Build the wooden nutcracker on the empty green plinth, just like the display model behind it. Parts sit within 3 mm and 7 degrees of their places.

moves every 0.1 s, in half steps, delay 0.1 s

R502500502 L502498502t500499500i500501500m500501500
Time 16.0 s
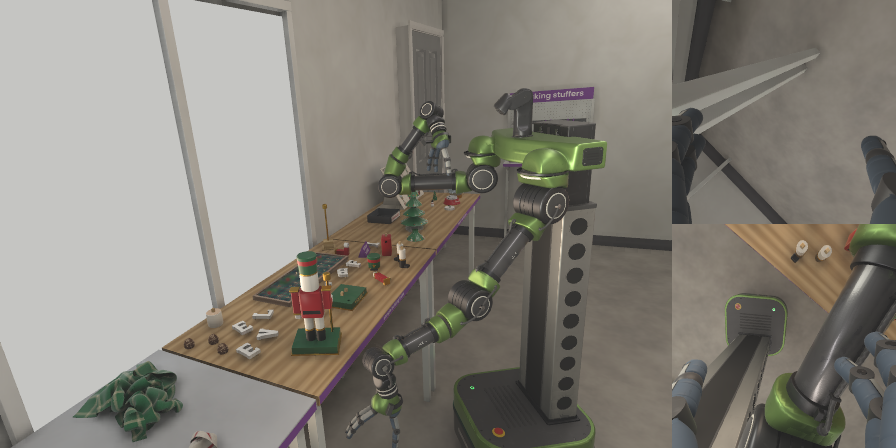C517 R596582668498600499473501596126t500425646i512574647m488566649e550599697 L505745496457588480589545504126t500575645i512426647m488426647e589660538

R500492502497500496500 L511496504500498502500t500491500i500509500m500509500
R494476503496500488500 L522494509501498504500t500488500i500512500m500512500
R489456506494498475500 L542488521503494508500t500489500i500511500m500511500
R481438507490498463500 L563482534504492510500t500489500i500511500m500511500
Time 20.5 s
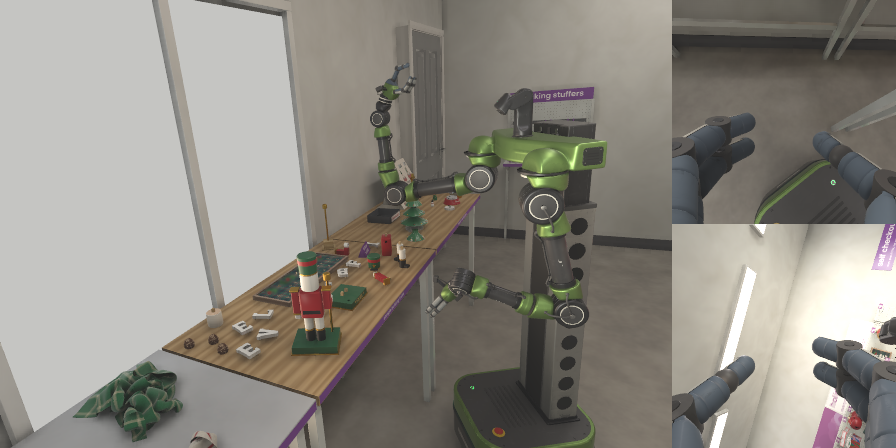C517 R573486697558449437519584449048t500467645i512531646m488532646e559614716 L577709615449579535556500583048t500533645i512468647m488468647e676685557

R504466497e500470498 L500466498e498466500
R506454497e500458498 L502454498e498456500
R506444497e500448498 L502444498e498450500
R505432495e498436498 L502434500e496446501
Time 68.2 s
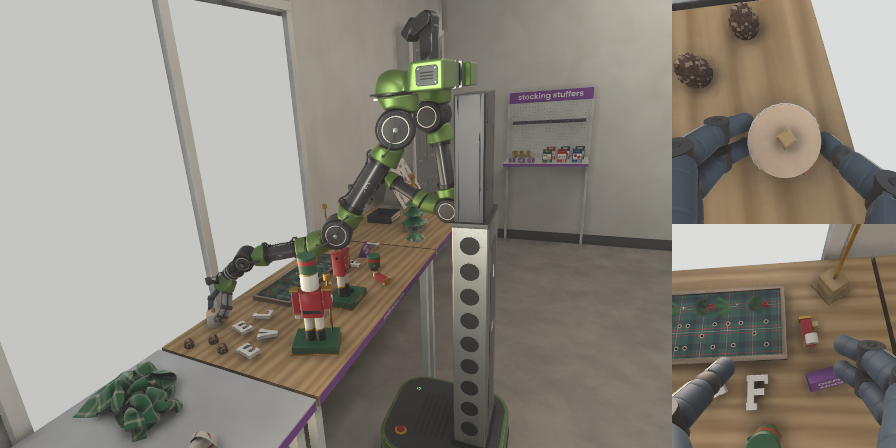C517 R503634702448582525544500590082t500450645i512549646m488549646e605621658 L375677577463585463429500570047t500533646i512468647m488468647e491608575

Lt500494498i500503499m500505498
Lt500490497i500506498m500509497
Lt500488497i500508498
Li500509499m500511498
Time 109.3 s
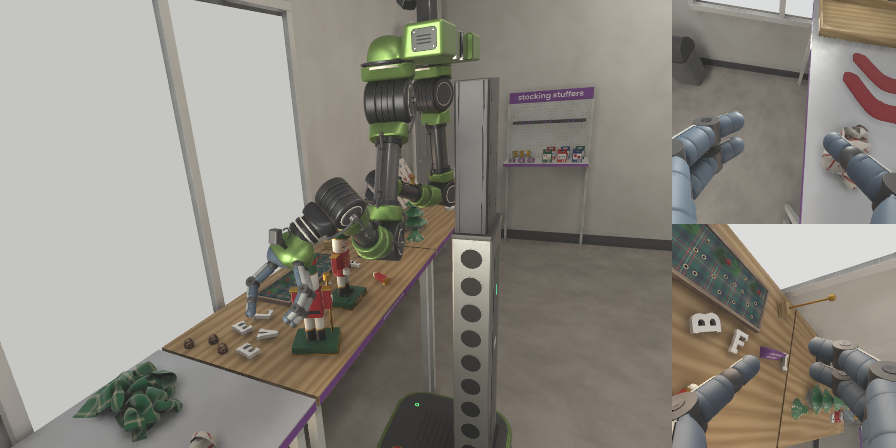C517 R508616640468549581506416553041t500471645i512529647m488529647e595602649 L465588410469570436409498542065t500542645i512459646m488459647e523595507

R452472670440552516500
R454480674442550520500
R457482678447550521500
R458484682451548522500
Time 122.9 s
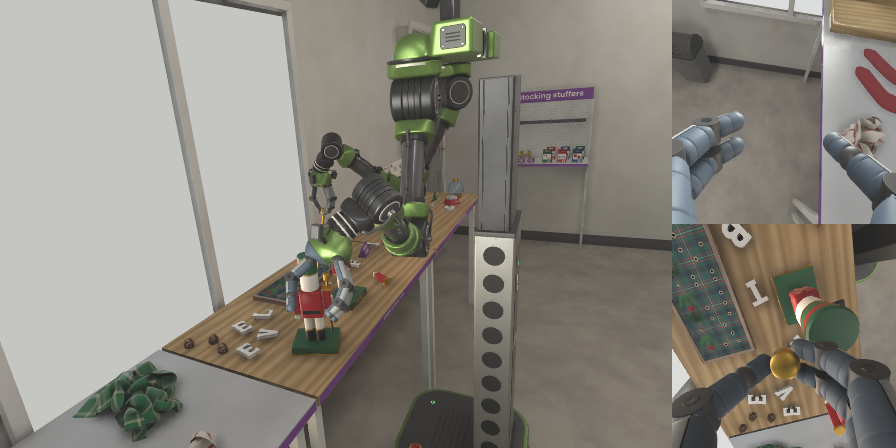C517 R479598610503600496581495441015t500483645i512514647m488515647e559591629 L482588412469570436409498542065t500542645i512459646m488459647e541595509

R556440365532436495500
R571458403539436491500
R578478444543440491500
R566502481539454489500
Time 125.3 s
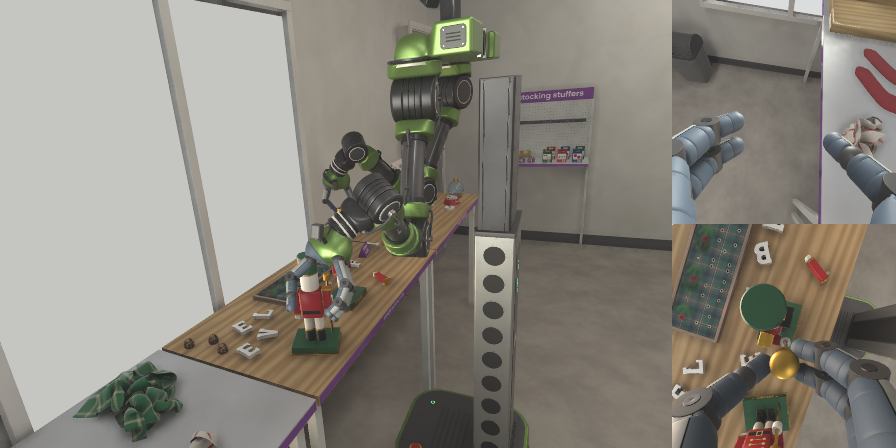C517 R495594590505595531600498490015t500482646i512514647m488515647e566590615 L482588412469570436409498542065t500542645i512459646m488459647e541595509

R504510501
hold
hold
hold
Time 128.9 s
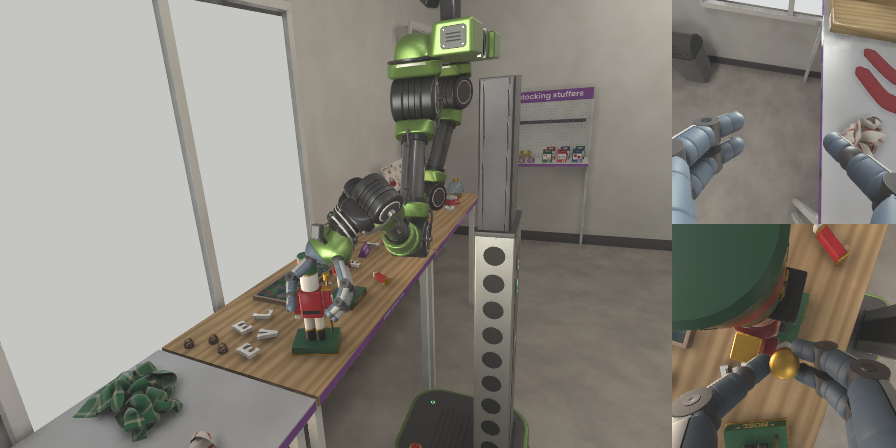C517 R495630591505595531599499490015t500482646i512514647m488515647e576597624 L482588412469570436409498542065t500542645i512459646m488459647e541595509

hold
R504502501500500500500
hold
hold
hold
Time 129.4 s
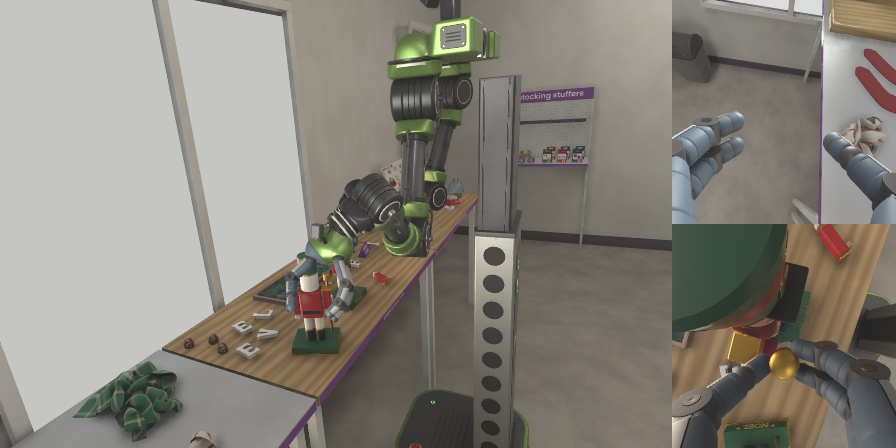C517 R495631591504595531600499490015t500482646i512514647m488515647e577597624 L482588412469570436409498542065t500542645i512459646m488459647e541595509

Rt500506498i500495499m500494498
Rt500502499i500499499m500498499
Rt500499500i500501500m500501500
Rt500498500i500502500m500502500
Rt500497500i500503500m500504500
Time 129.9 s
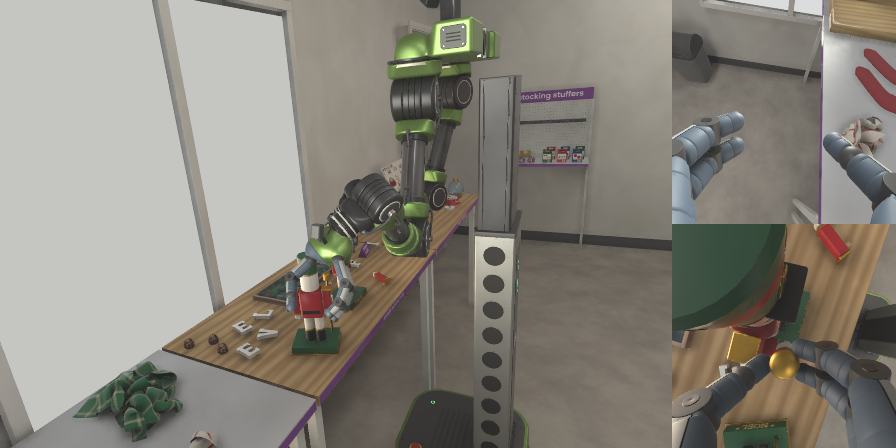C517 R495631591504595531600499490017t500481646i512515647m488515647e577597624 L482588412469570436409498542065t500542645i512459646m488459647e541595509

Rt500495500i500505500m500505500
Rt500491500i500510500m500510500
Rt500494500
hold
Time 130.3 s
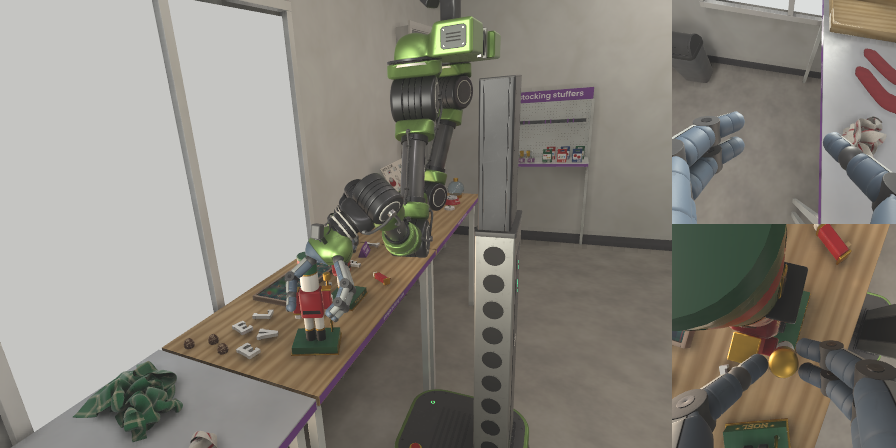C517 R495631591504595531600499490027t500476646i512520647m488520647e576597624 L482588412469570436409498542065t500542645i512459646m488459647e541595509

R502500502
hold
hold
hold
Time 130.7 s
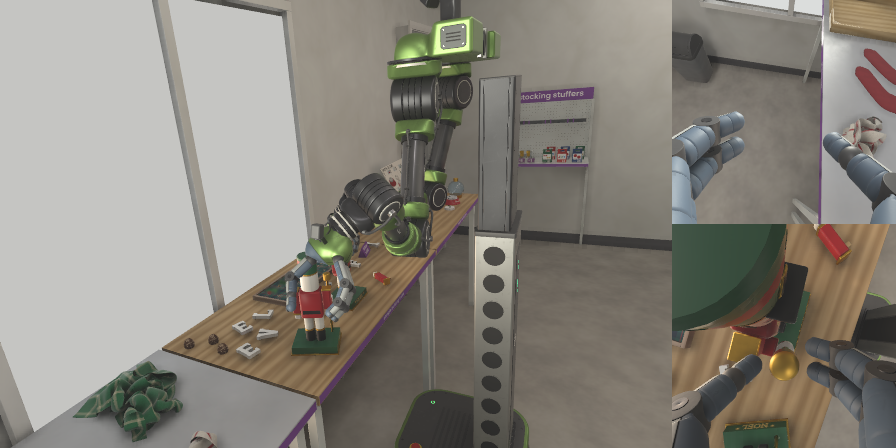C517 R495631591504595531600499490037t500473646i512526647m488526647e576597624 L482588412469570436409498542065t500542645i512459646m488459647e541595509

Rm500499500
hold
R502496500
R501482496
R504464489
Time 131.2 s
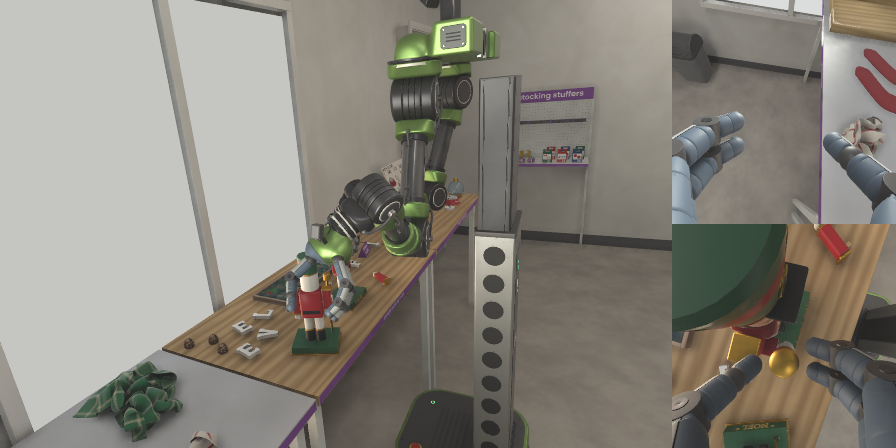C517 R495631591504595531600499490036t500473646i512526647m488526647e576597624 L482588412469570436409498542065t500542645i512459646m488459647e541595509

R516442485497504507500
R534432484496510513500t500497500i500503500m500503500
R572448496493518517500t500488500i500511500m500512500
R608474514493526517500t500480500i500519500m500520500
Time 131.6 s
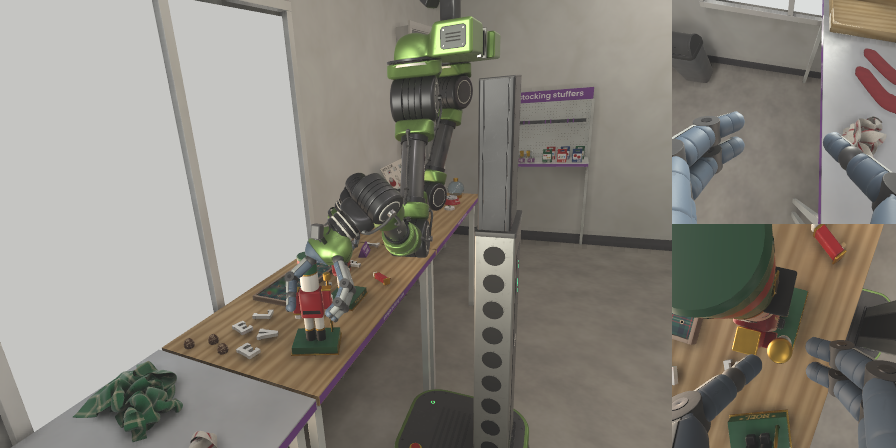C517 R496624589502595530599501488037t500472646i512527647m488526647e576597623 L482588412469570436409498542065t500542645i512459646m488459647e541595509

R629510541490534512500t500475499i500525499m500526499
R627538566488540502500t500473499i500528499m500528499
R604564588480546491500t500476499i500525499m500525499
R580582602473552484500t500483500i500518500
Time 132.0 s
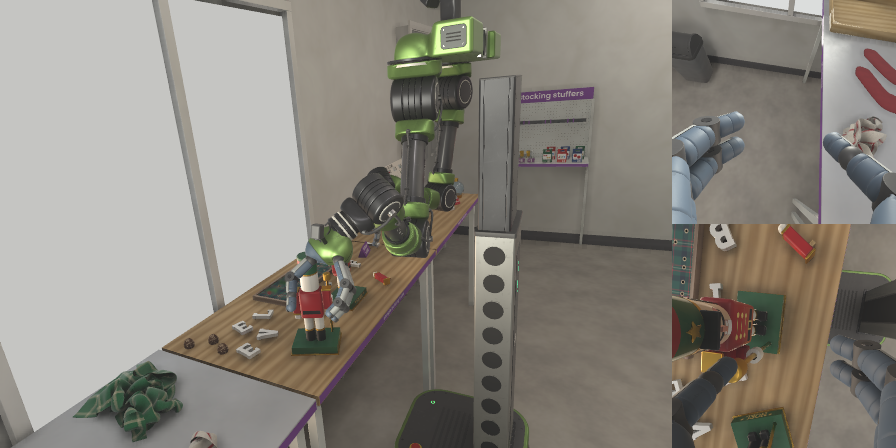C517 R515624594500597524595507470095t500444646i512555647m488555647e592602634 L483588412469570436409498542065t500542645i512459646m488459647e541595509

R556594606463556486500m500509500
R542598606456560491500i500503500
R536600605454562502500
R534600606456564514500
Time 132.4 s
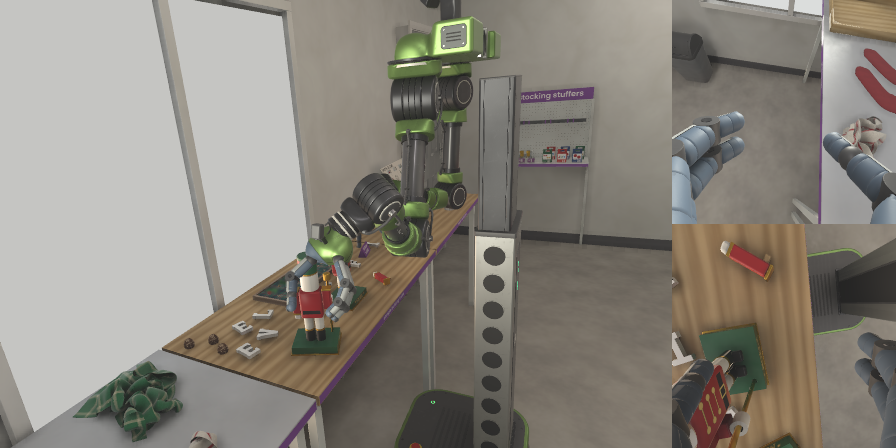C517 R524639610511599502582492443121t500431646i512568647m488568647e605603646 L482588412469570436409498542065t500542645i512459646m488459647e541595509

R530602608465560522500
R525604611476554526500
R519604612488548522500
R514600607497542519500
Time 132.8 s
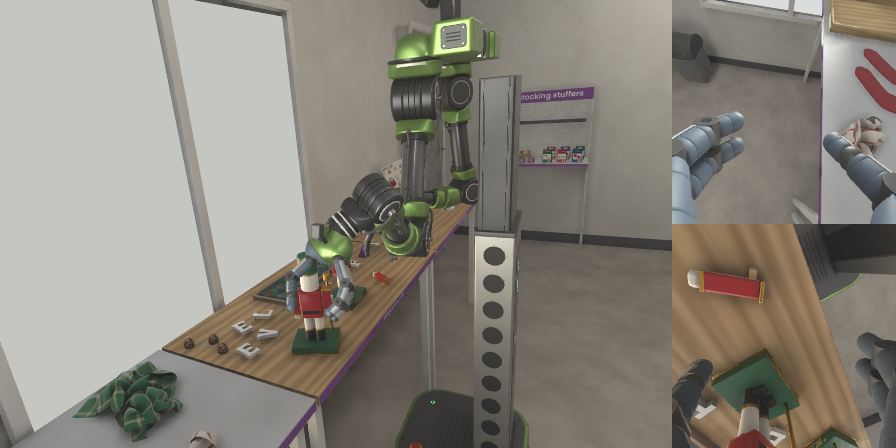C517 R528655626498598482561487422120t500431646i512568647m488568647e623600650 L483588412469570436409498542065t500542645i512459646m488459647e541595509

R512586593504534512500
R511570575507526507500
R508546549
hold
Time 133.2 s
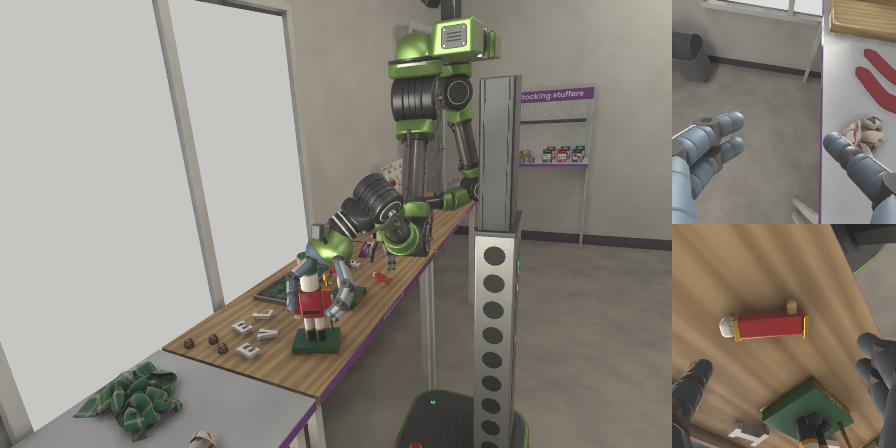C517 R530668640489598483546490412120t500431646i512568647m488568647e628599648 L482588412469570436409498542065t500542645i512459646m488459647e541595509

R504510513
R503502506500502500500
hold
hold
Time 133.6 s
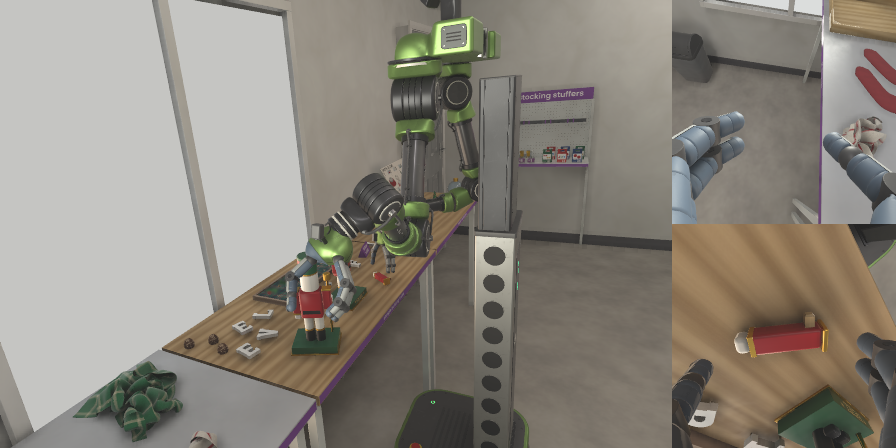C517 R530670642488598485545491411120t500431646i512568647m488568647e628599648 L482588412469570436409498542065t500542645i512459646m488459647e541595509

R498518500
R498536498
R496548499
R497552496
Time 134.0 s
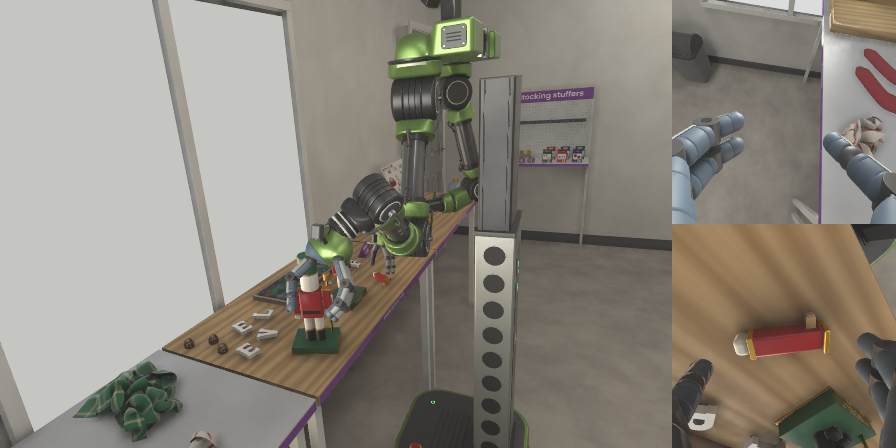C517 R530672642488598485544491411120t500431646i512568647m488568647e628599648 L482588412469570436409498542065t500542645i512459646m488459647e541595509

R498546498500502502500
R500538498
R500524498
R500512500500500500500
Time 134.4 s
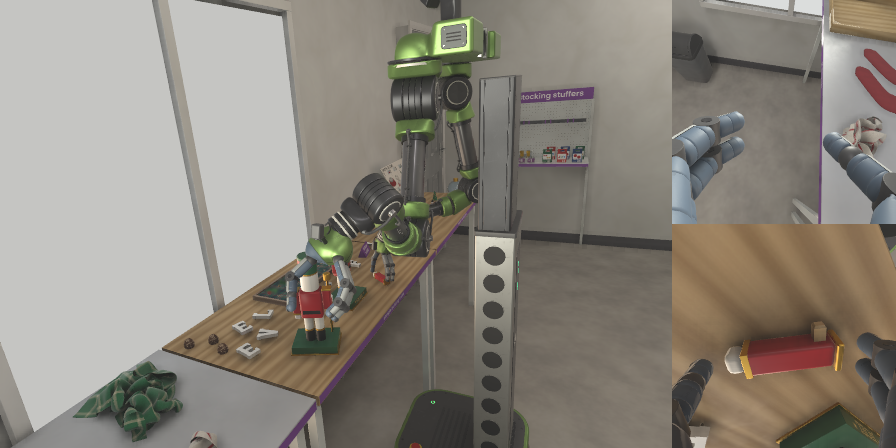C517 R529680642488598485544491410120t500431646i512568647m488568647e625600648 L482588412469570436409498542065t500542645i512459646m488459647e541595509

hold
Rt500504500i500497500m500497500
Rt500512500i500489500m500489500
hold
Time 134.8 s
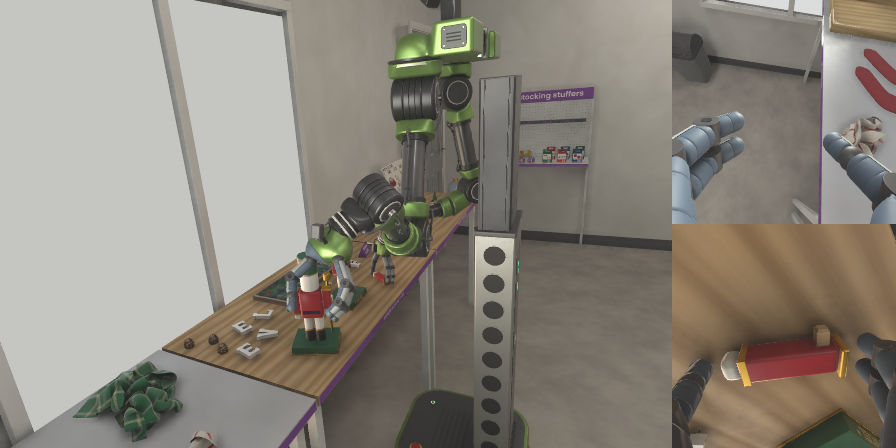C517 R529682642488598485544491410117t500433646i512566647m488567647e625600648 L482588412469570436409498542065t500542645i512459646m488459647e541595509

Rt500511499i500490499m500490499
Rt500511500i500490500m500490500
Rt500500499i500501500m500501500
Rt500512501i500492501m500492501
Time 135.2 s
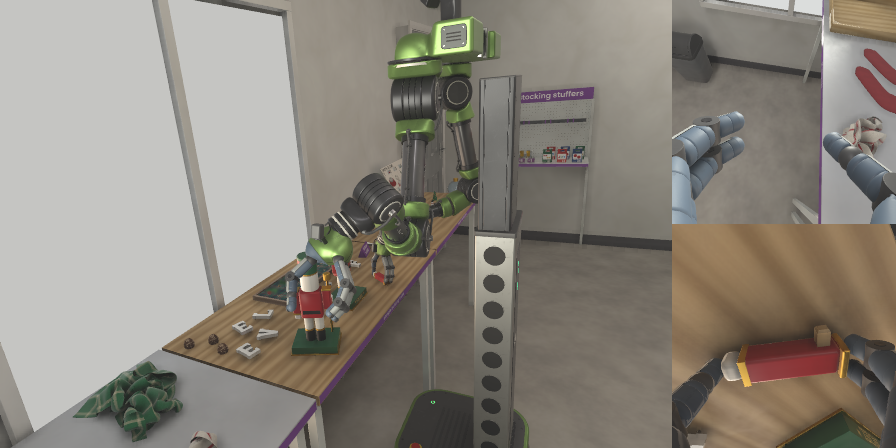C517 R529682642488598485544491410096t500444645i512557647m488557647e625600648 L482588412469570436409498542065t500542645i512459646m488459647e541595509

Rt500526500i500481501m500481501
Rt500537497i500471500m500471500
Rt500535497
Rt500536496i500469499m500469499
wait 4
R500500500
hold
hold
R500482500500502502500 L492504526504502499500t500492500i500508500m500508500
R502464502499508504500 L482512550510504500500t500488500i500512500m500512500
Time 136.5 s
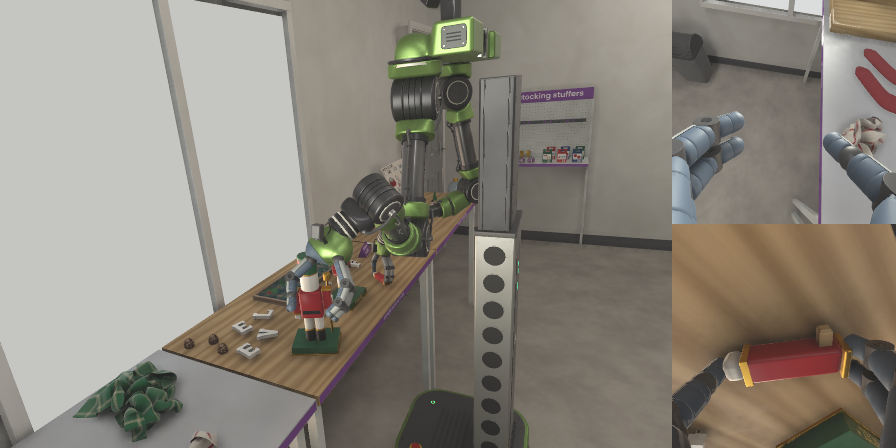C517 R529682641488598485544492410094t500446645i512556647m488557647e624600648 L482588412469570436409498542065t500542645i512459647m488459647e541595509

R502458502492524513500 L468520587516506499500t500488500i500512500m500512500
R500464502486538523500 L456528613522508500500t500488500i500512500m500512500
R495472497479554532500 L449532632529510501500t500497500i500502500m500502500
R489474494474564539500 L443538641533512501500t500493499i500505499m500506499
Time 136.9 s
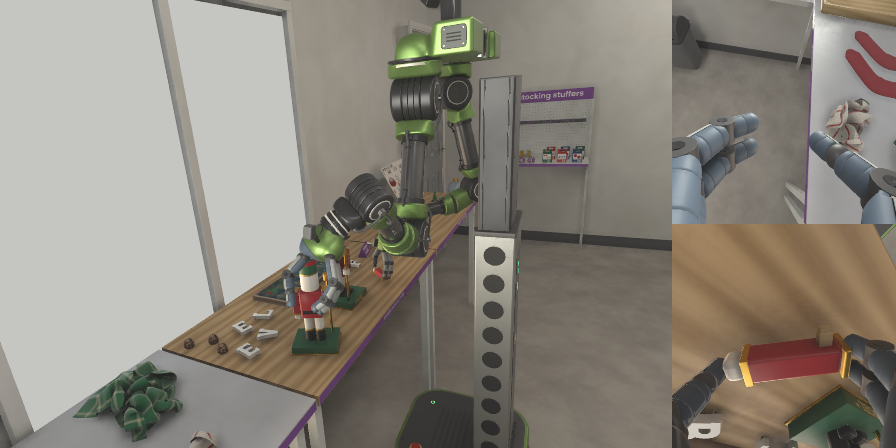C517 R528676641479596483532491406094t500446645i512556647m488557647e628599648 L477592425467576444411495545038t500528645i512473647m488473647e540596514

R479476485470568541500 L439540646535514502500t500499500i500501500m500501500
R474476480467570542500 L437540646535514502500t500495499i500504499m500505499
R467474475465570544500 L438540648535516502500t500499500i500502500m500503500
R465472473463570545500 L440540650535516500500t500497500i500502500
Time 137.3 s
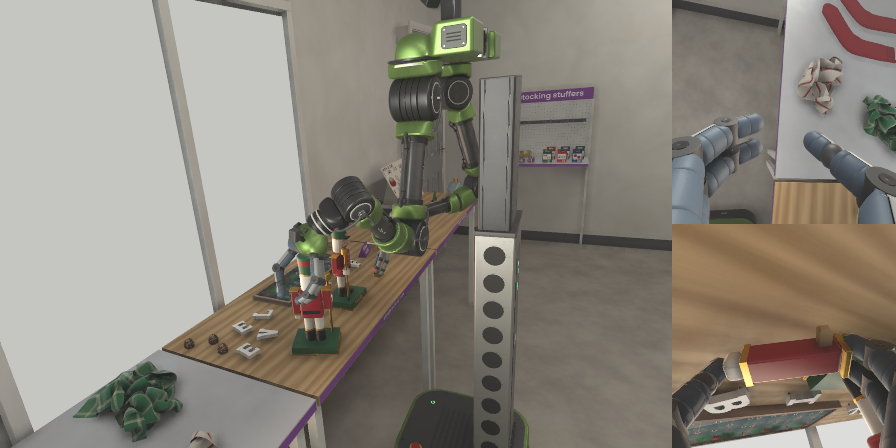C517 R524672639452586482500479402094t500446645i512556647m488557647e632598651 L467598448463584460414485549032t500524645i512475646m488476646e541599523

R465468473465570544500 L442538652534514498500t500493498i500505499m500505499
R467466475465568546500 L447534653534514496500t500499500i500500501m500501500
R468462477465568546500 L449534655532514495500t500502501i500500501m500499501
R470462479464566549500 L451534656532514495500i500499501m500498501
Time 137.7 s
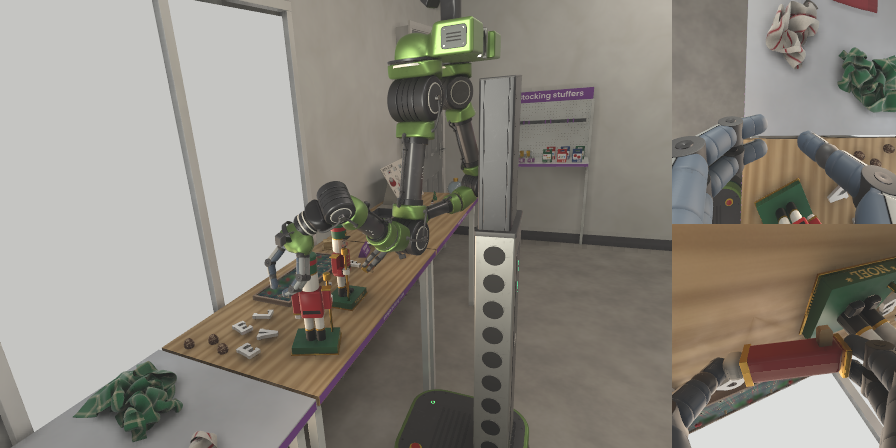C517 R518667635427568490473458413094t500446645i512556647m488557647e631597655 L458605471462590479418477552025t500520644i512478646m488479646e542601530

R470462477462564549500 L451534656531514493500
R470462477460564551500 L451536654533516490500
R467464475458562552500 L446538651535516490500
R467466475458562554500 L442538650536516488500
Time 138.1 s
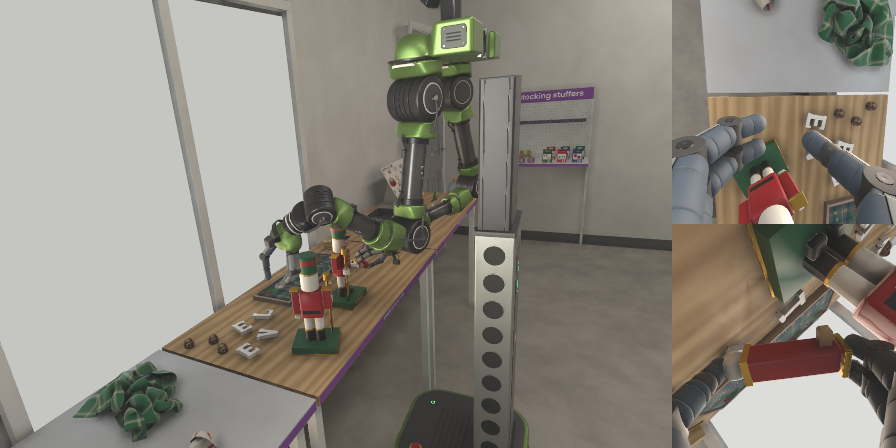C517 R512660631410543510460431440094t500446645i512556647m488557647e625599658 L449611499466594500421472554030t500524646i512477647m488477647e543602537

R467466473459560556500 L442540650538514485500
R467466475461558557500 L446538651537514482500
R467468475461556559500 L461538655534514476500
R470470477462552561500 L478538658528512471500
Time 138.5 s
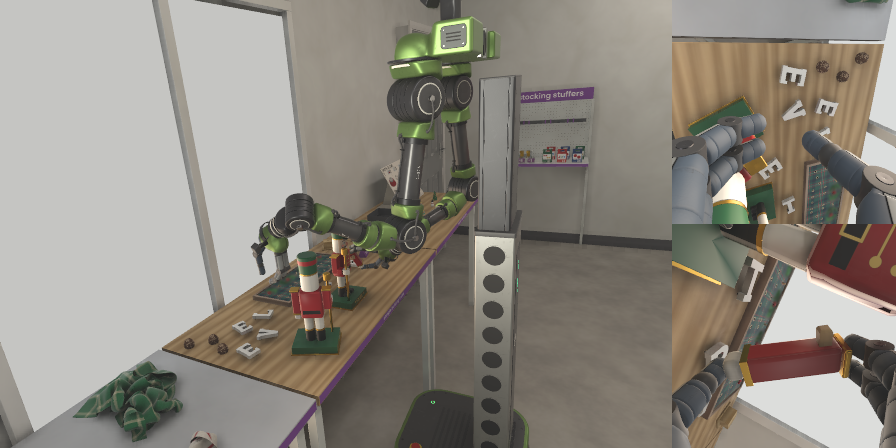C517 R506654628408519533470410468094t500446645i512556647m488557647e616601655 L440618523476595521422469554030t500524646i512477647m488477647e539601538

R474478476462548561500 L505538659519510468500
R478484475464542561500 L530538657511510468500
R481490469468532550500 L558538651501508467500
R484494464476522539500 L579540643495508468500
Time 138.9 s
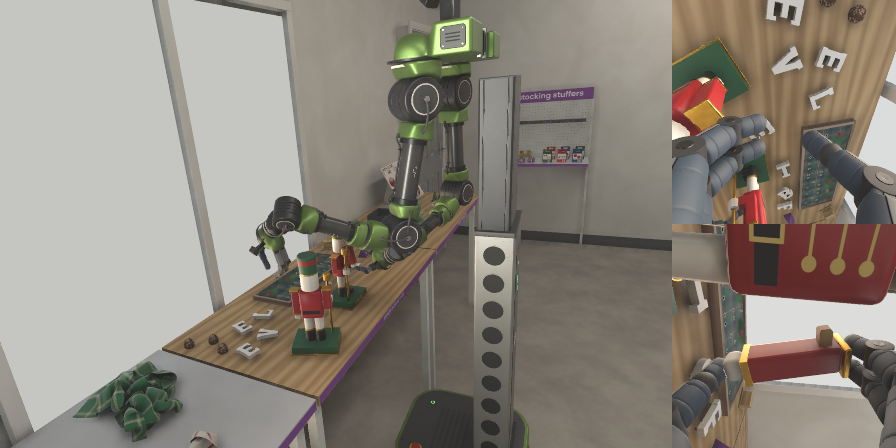C517 R502651625414500551493401489094t500446645i512556647m488557647e609602650 L441623545492595529420477556030t500524646i512477647m488477647e538601540

R489496471484514523500 L595542632491506471500
L604546624492506475500
L605552620494508479500
L605560616499508480500
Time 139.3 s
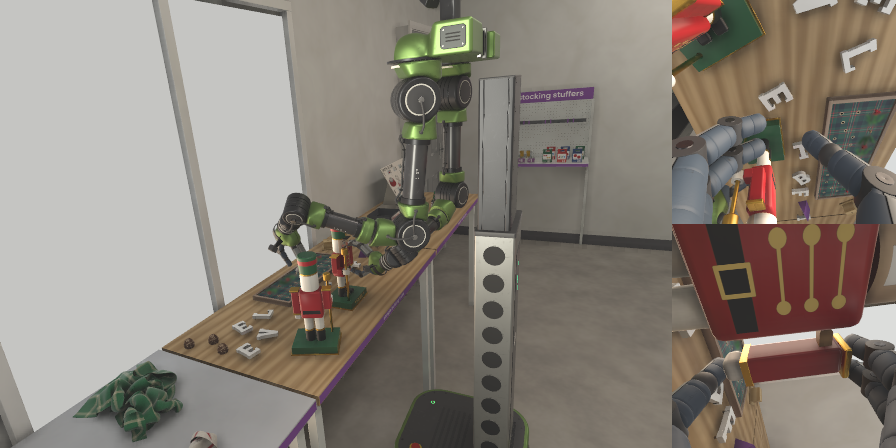C517 R500650621419494558505400497094t500446645i512556647m488557647e603603645 L456630566508597524420492559030t500524646i512477647m488477647e546602545

L599564609503510481500
L592566600507510483500
L577552584
L558536567507504491500
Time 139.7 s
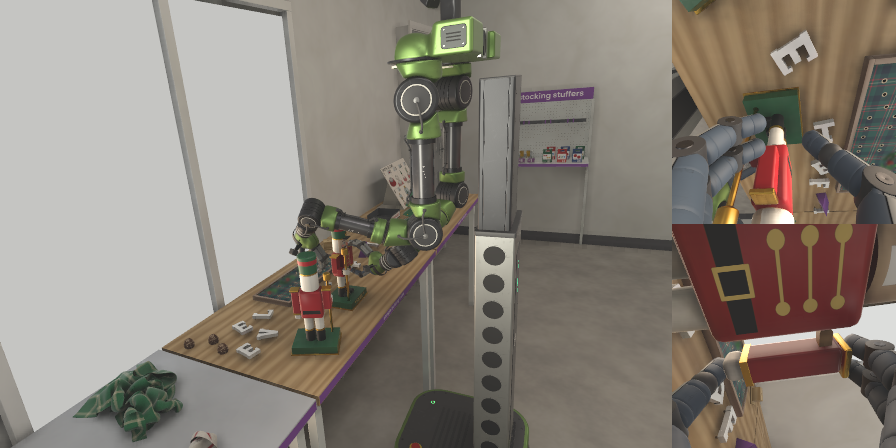C517 R500650621419494558506400498094t500446645i512556647m488557647e603603644 L471640583519595524423499564030t500524646i512477647m488477647e557603545

L538520544
hold
hold
hold
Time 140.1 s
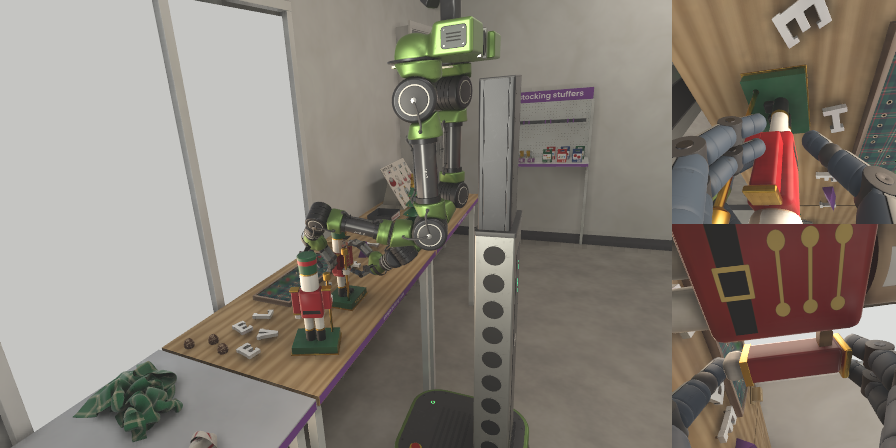C517 R500650621419494558506400498094t500446645i512556647m488557647e602603644 L477644590522594526423500564030t500524646i512477647m488477647e561602543

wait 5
L500498500
hold
hold
hold
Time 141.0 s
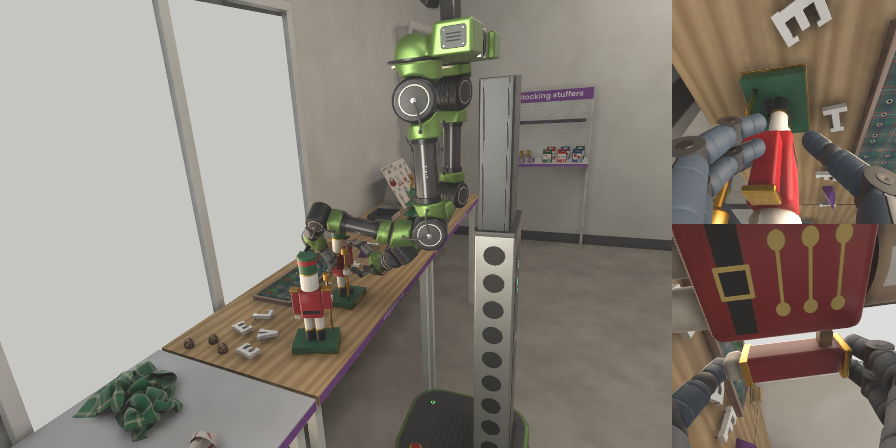C517 R500650621419494558505400498094t500446645i512556647m488557647e603603644 L476644590522594526423500564030t500524646i512477647m488477647e561602543

R504498499
R504498497500498500500 L505498503
R503498493 L505498507
R501498492 L506498511
R498498490500498500500 L504498512
R498498490 L504498512
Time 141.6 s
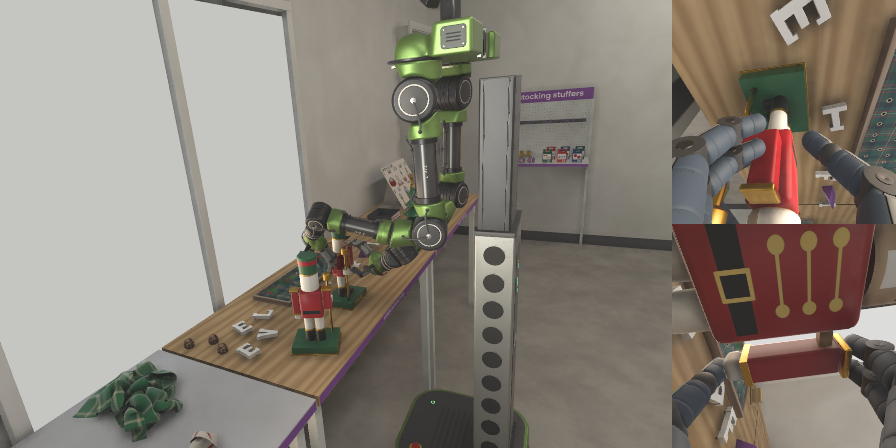C517 R500650620418494558505400498094t500446645i512556647m488557647e603603644 L477644591522594526423500564030t500524646i512477647m488477647e561602543

R496498490 L504500510
R496498490
R498498490
R499498492
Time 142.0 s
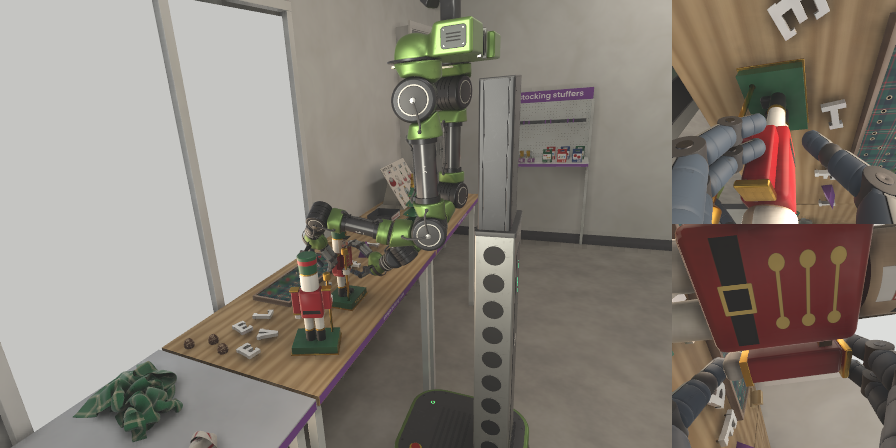C517 R499650618418494557505400498094t500446645i512556647m488557647e601603643 L477644592522594526423500564030t500524646i512477647m488477647e560602543

R501498494
hold
hold
hold
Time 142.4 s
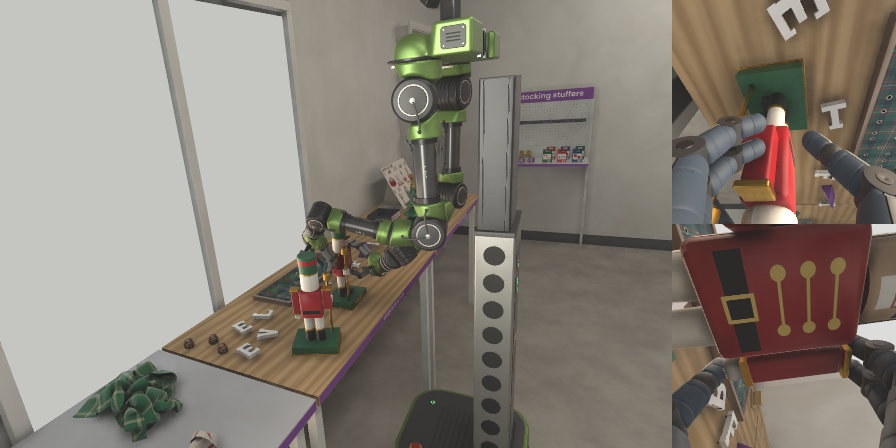C517 R499650617418494557505400498094t500446645i512556647m488557647e601603643 L477644592522594526423500564030t500524646i512477647m488477647e560602543

hold
R499498496
R497500492
R496500490
R496500490 Lm500500499
L502498500
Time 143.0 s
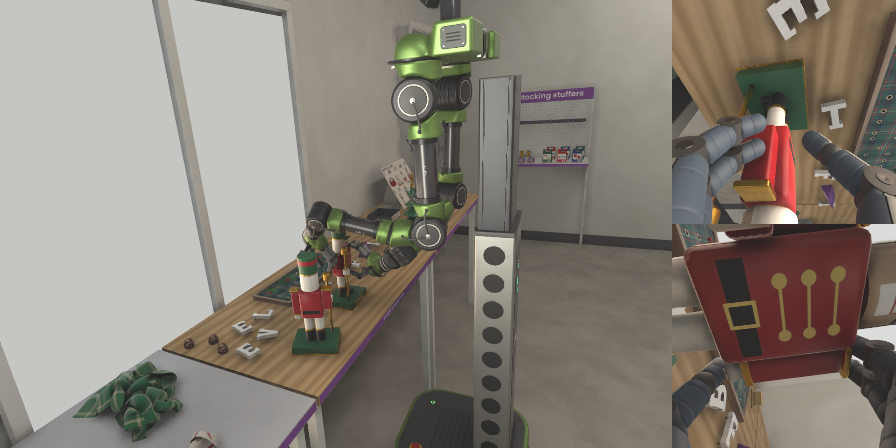C517 R498650617418494557505400498094t500446645i512556647m488557647e600603642 L477644592522594526423500564030t500524646i512477647m488477647e560602543

R501500496
hold
Lm500500501
hold
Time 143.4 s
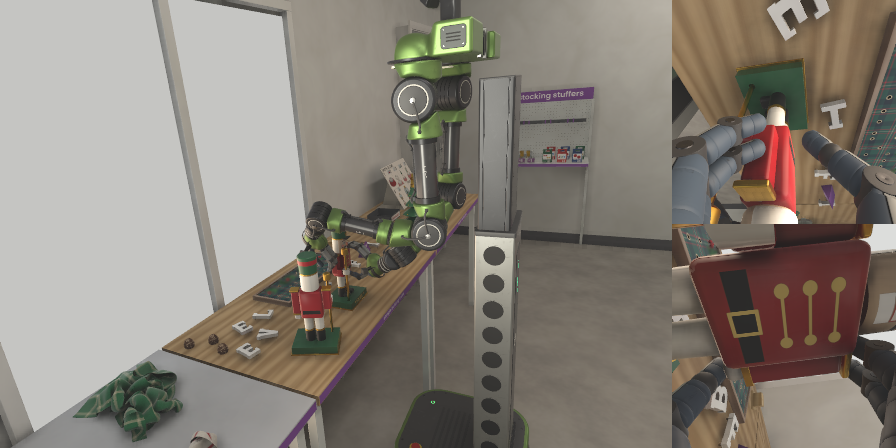C517 R498650616418494557505400498094t500446645i512556647m488557647e600603641 L477644592522594526423500564030t500524646i512477647m488477647e560602543

hold
Rt500518500i500484501m500484501
Rt500499500i500500501m500500501
Rt500498500i500501500m500501500
Rt500498500i500503500m500503500
Rt500497500i500503500m500503500
Rt500490500i500508500m500508500
Rt500489500
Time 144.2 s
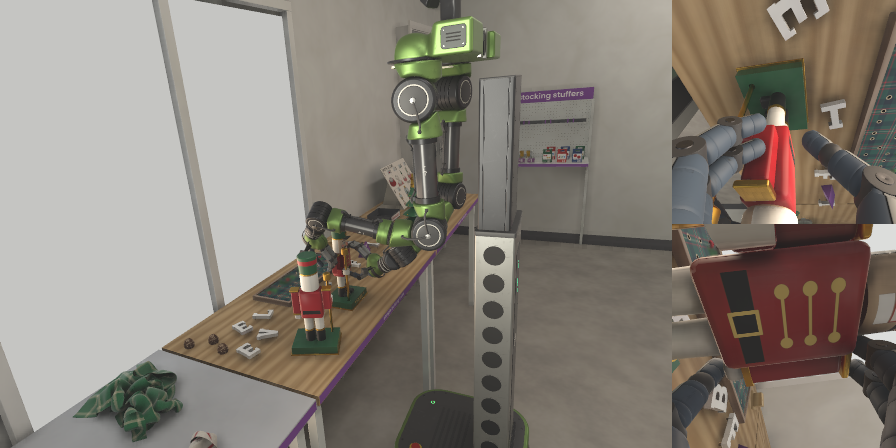C517 R498650616418494557505400498100t500443645i512560647m488560647e600603641 L477644592522594526423500564030t500524646i512477647m488477647e560602543

Rt500493500i500503500m500503500
hold
Ri500499500
hold
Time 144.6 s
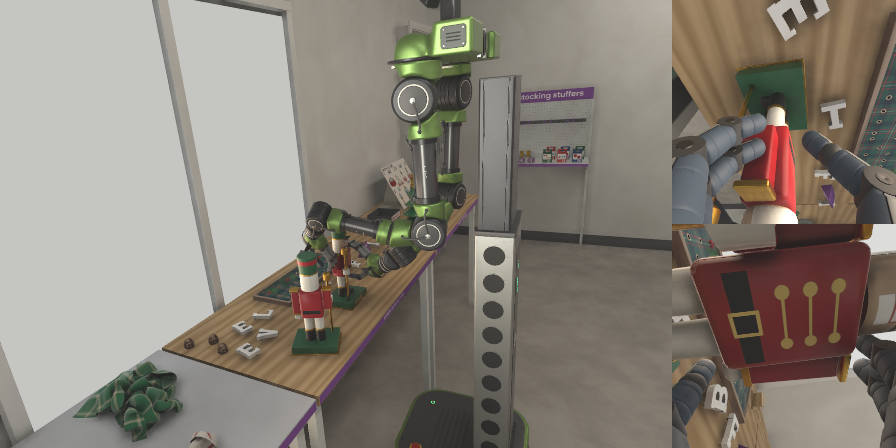C517 R498650616418494557505400498115t500433645i512565647m488566647e599603641 L477644592522594526423500564030t500524646i512477647m488477647e560602543

hold
hold
hold
hold
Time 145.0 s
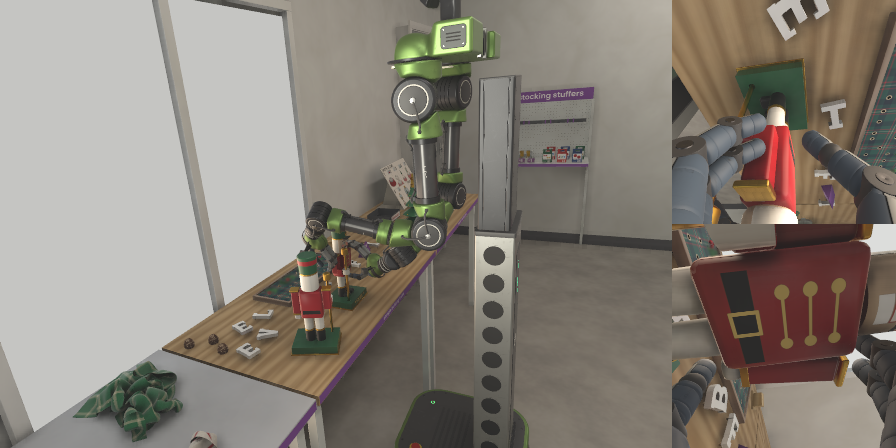C517 R498650616418494557505400498115t500433645i512565647m488565647e600603641 L477644592522594526423500564030t500524646i512477647m488477647e560602543

hold
hold
hold
L499496492
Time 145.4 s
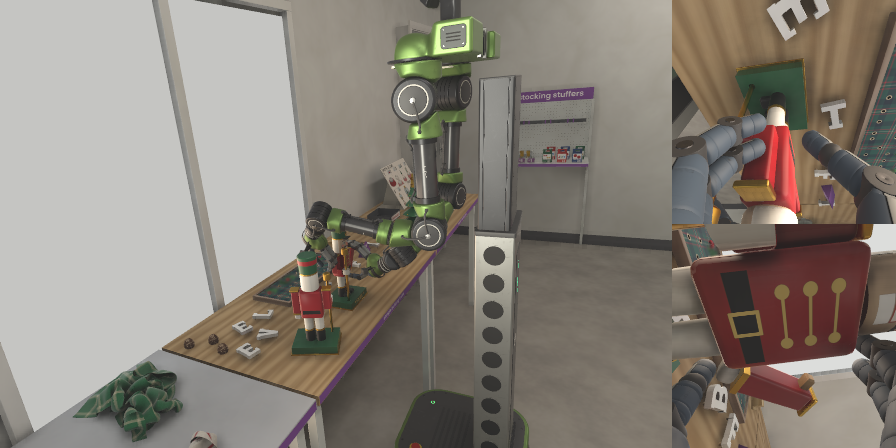C517 R498650616418494557505400498115t500433645i512565647m488565647e600603641 L477644592522594526423500564030t500524646i512477647m488477647e560602543

L490494475
L472484456499502504500
L454468441498502511500
L433448428497502519500
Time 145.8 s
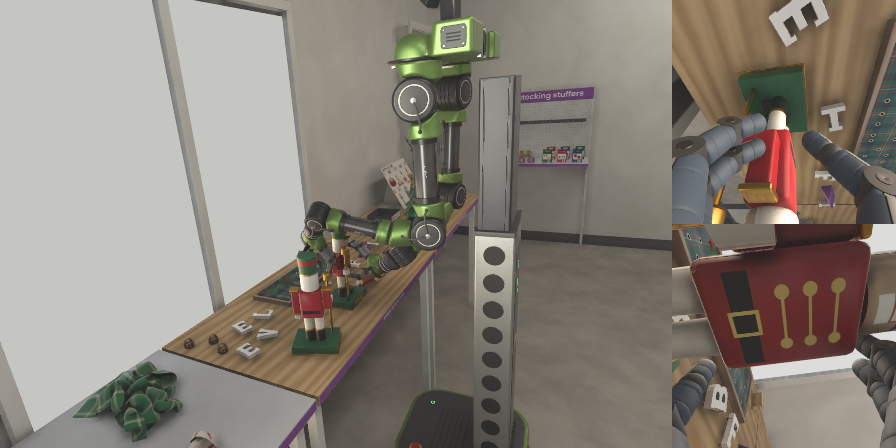C517 R498650616418494557505400498115t500433645i512565647m488565647e600603641 L475643589522594526424500564030t500524646i512477647m488477647e560603543

L417430415494502525500
L409418404493504532500
L404412399490504538500
R510500496 L407410392489506540500
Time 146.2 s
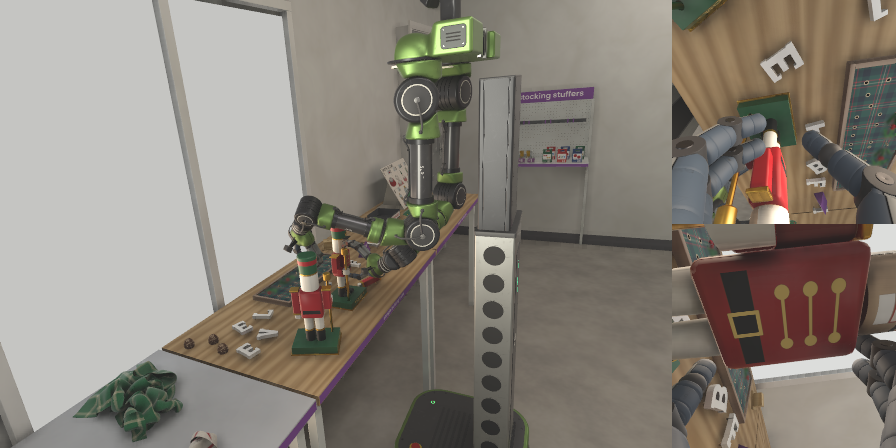C517 R498650616418494557505400498115t500433645i512565647m488565647e600603641 L461632575509597524425491566030t500524646i512477647m488477647e551603545

R524500486 L412408387485506541500
R541498477493502495500 L425408381479508542500
R554492471484504487500 L436408373474508541500
R557480478471510474500 L453412364470510538500
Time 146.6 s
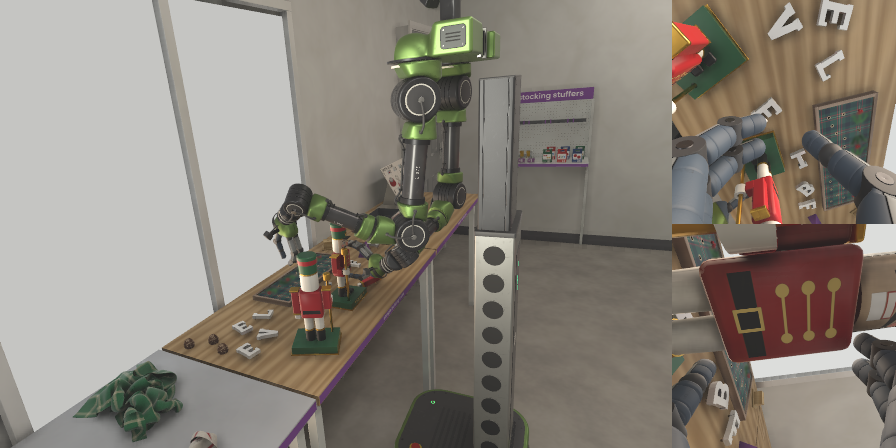C517 R500651614418495557505400498115t500433645i512565647m488565647e600603641 L448620560491598517430481569030t500524646i512477647m488477647e545602544

R554466495460518464500 L470418357467508534500
R544452521452528455500 L489424350465508530500
R533440549449536452500 L507432347464506526500
R524430573447542452500 L525438346464506524500
